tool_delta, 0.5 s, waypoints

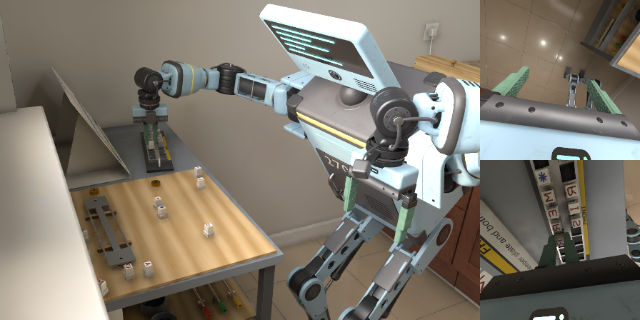R -277 643 1473, -1 100 -1, 97 1 25, 15. L 261 468 743, 0 100 0, -57 0 82, 110. Base. Camera 697, 1 43 90, 100 -3 0

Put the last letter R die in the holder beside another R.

R500499512500500501485 B500500500
